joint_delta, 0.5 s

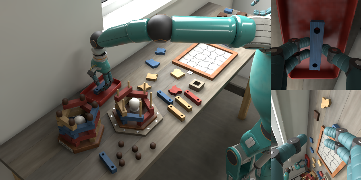R joints 95 88 -103 124 34 -5 -123, 489 -165 197, 56 66 -51, -33 -39 -86, 28, tips 0 -23 146, 12 22 147, -12 22 147. L joints 65 92 -96 56 -56 58 6, 361 711 40, 3 3 -100, 80 60 4, 14, tips 0 16 144, 12 -15 146, -12 -15 146. Torso joints 477. Base. Camera -698 956 924, 71 -27 -65, -36 -93 0

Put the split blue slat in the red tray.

R500500501500500500500500t500500500i500500500m500500500 L485479500480506493494504t500503500i500498500m500498500 B500500500
